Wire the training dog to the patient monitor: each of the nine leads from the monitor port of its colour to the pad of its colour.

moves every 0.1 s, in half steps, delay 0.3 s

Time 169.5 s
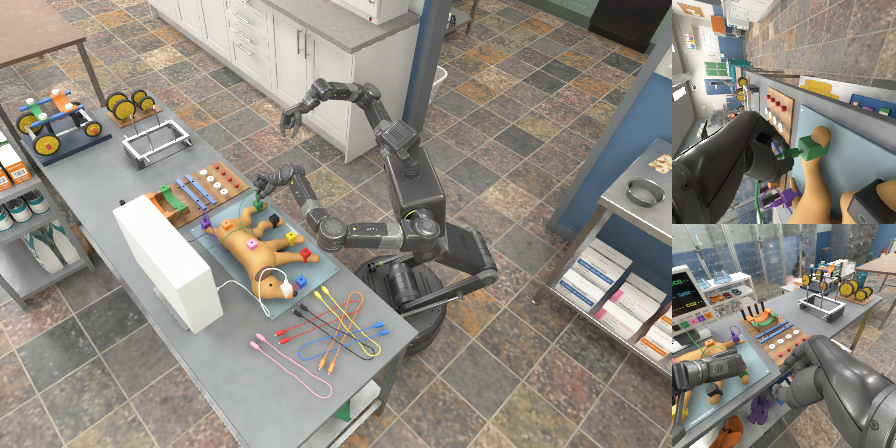C550 R464800618486574435402500520009t514530624i515564626m506543574r490540566l479539560e548801691 L436840570442575468538491408001t515464624i516441625m506455562r490457556l478458551e509805494

L502506496
hold
L502506496
L502506496
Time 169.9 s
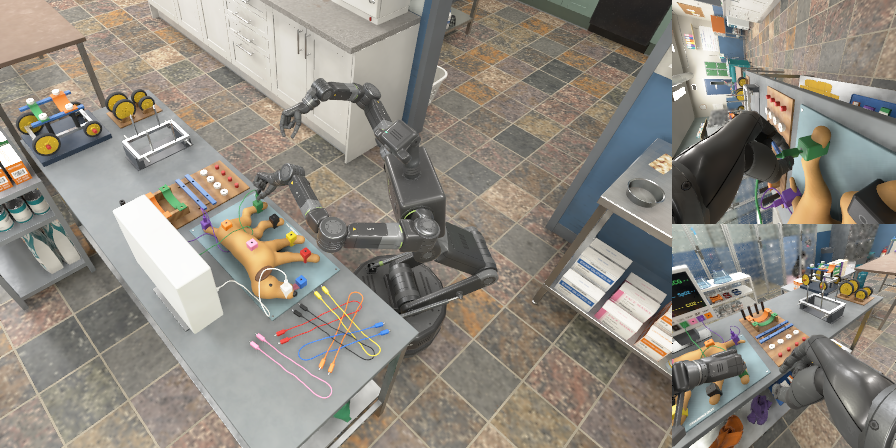C550 R464800618487574435402500520009t514530624i515564626m506543574r490540566l479539560e548801691 L436840570442575468538491408000t515464623i516442624m506455562r490457556l478458551e509805494

hold
hold
L502494498500500500500t504481493i504520492
L502484498
L502476498t504482493i502519492
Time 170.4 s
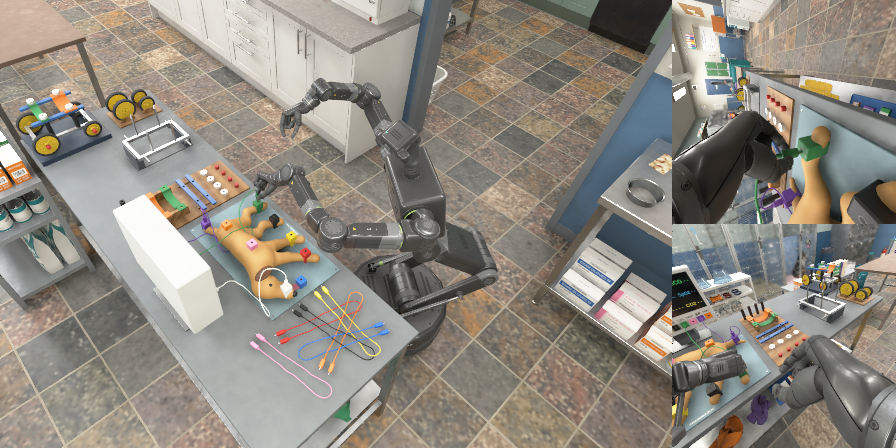C550 R464800618487574435402500520009t514530624i515564626m506543574r490540566l479539560e548801691 L436840570441575468538491408000t514463623i516442624m506455562r490457556l478458551e509806494

L504472498t504489496i497512495
L504476500t504495499i497507498
L504482500t504494498i500506498
Lt502493498i501506498
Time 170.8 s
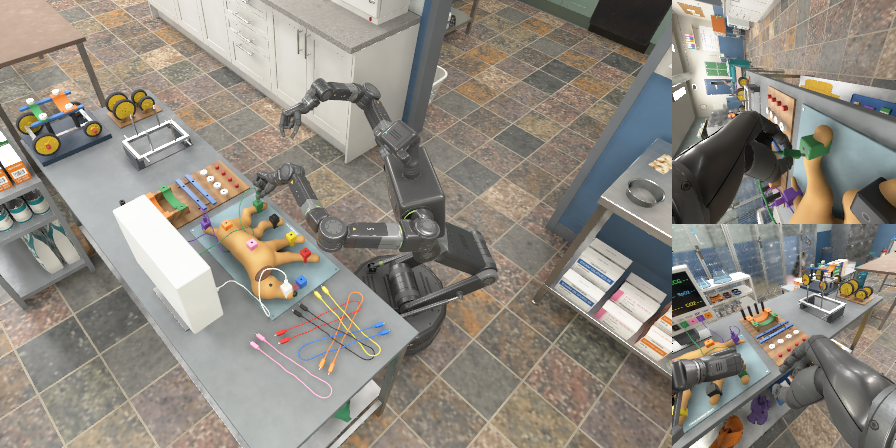C550 R464800618487574435402500520009t514530624i515564626m506543574r490540566l479539560e548801691 L436838569442575468538491408000t513463623i520442625m506455562r490457556l478458551e509805494

L502494498
hold
hold
hold
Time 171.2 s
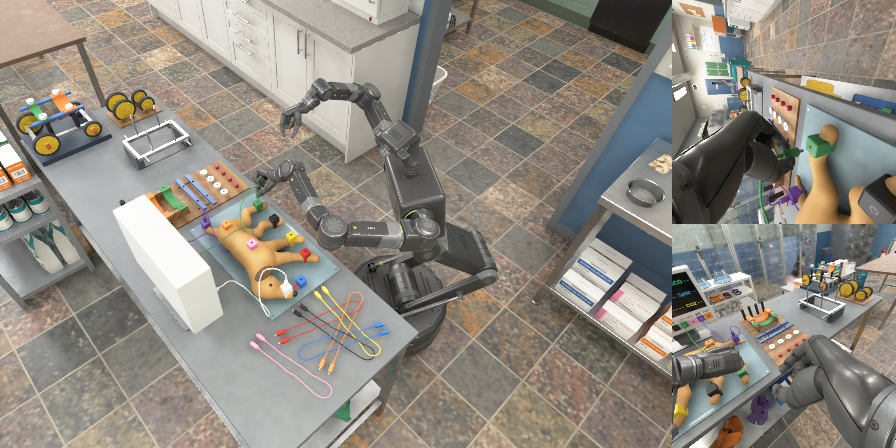C550 R464800618487574435402500520009t514530624i515564626m506543574r490540566l479539560e548801691 L437835570442575468538491408002t517465624i516441625m506455562r490457556l478458551e509803494

L502504498503500508500
L502512498503500516500e501506486
L502518498505500518500
L502512498505500518500t500494498i501507498
L502512498
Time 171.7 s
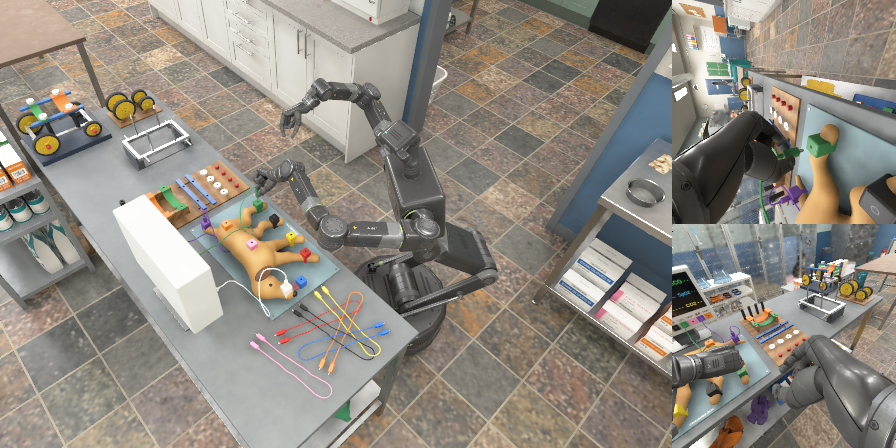C550 R464800618487574435402500520009t514530624i515564626m506543574r490540566l479539560e548801691 L436834570441575468538491408002t517465624i516441625m506455562r490457556l478458551e509803493

L504512498
L504512498
L508512499
L506510498
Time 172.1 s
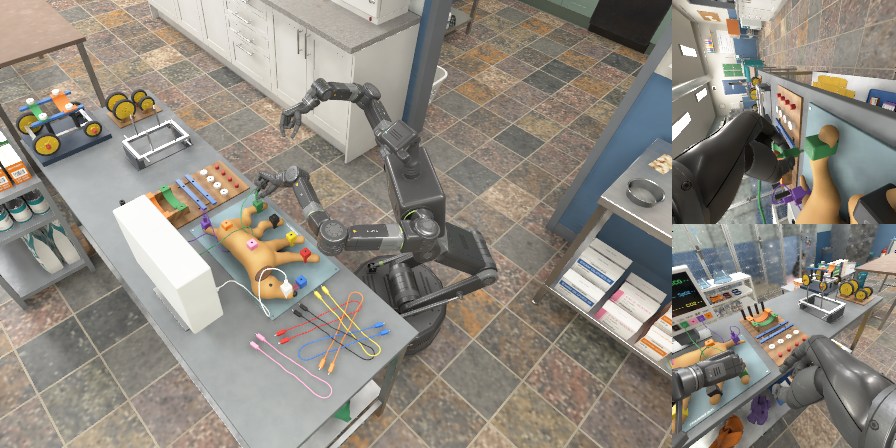C550 R464800618487574435402500520009t514530624i515564626m506543574r490540566l479539560e548801691 L436838570433568471539498408002t516465624i516441625m506455562r490457556l478458551e510806490

L504508496
L502506496500500500500t500491498i501509497
Lt501489497i502511496
L500504496t501487496i502513495
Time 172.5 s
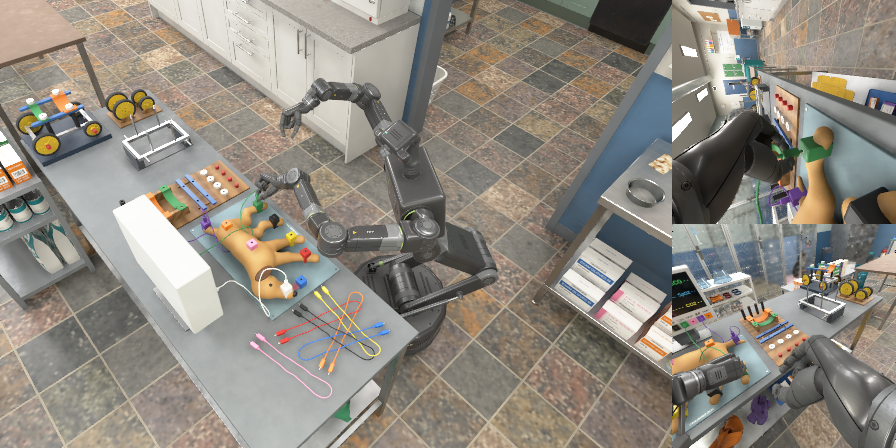C550 R464800618487574435402500520009t514530624i515564626m506543574r490540566l479539560e548801691 L437840570432568471539499408002t516465624i516441625m506455562r490457556l478458551e510807490

Lt502486495i503515494
Lt503484494i503517493
Lt503483494
L502506496t503477491i504523490
